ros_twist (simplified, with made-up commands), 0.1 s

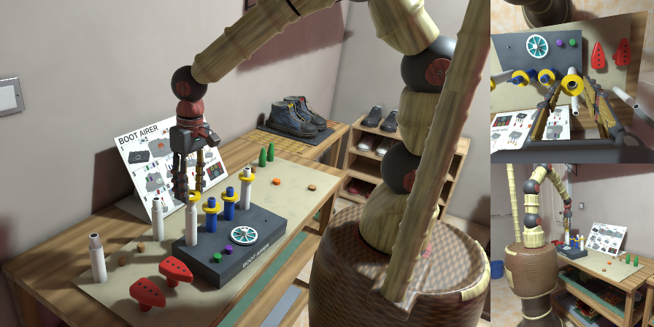R 498 221 236, 0 0 -100, 3 100 0, 50. Camera -85 816 741, 51 -73 -45, -80 -60 6

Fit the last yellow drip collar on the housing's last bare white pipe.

twist: {linear: {x: 0.002, y: 0.000, z: -0.025}, angular: {x: 0.00, y: 0.00, z: 0.00}}
gripper: {position: 0.040}
